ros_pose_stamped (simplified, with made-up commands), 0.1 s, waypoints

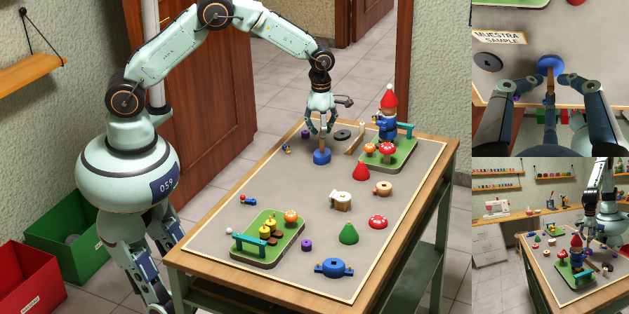R 477 321 114, -1 0 -100, -47 -88 0, 27, tips 0 -22 146, 18 11 147, -19 11 147. Base. Camera 1229 -1314 1126, -47 71 -52, 86 51 -9
pose: {position: {x: 0.4769, y: 0.3208, z: 0.1142}, orientation: {x: 0.970, y: -0.241, z: -0.003, w: 0.001}}
gripper: {position: 0.0271}
thumb: {thumb_x: 0.0000, thumb_y: -0.0219, thumb_z: 0.1463}
index: {index_x: 0.0183, index_y: 0.0109, index_z: 0.1468}
middle: {middle_x: -0.0186, middle_y: 0.0107, middle_z: 0.1468}
base: {forward: 0.0000, left: 0.0000, turn_left: 0.000}

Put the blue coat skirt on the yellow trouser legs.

pose: {position: {x: 0.4762, y: 0.3203, z: 0.0628}, orientation: {x: 0.970, y: -0.241, z: -0.002, w: 0.000}}
gripper: {position: 0.0265}
thumb: {thumb_x: 0.0000, thumb_y: -0.0219, thumb_z: 0.1472}
index: {index_x: 0.0186, index_y: 0.0112, index_z: 0.1469}
middle: {middle_x: -0.0188, middle_y: 0.0108, middle_z: 0.1471}
base: {forward: 0.0004, left: -0.0001, turn_left: 0.000}
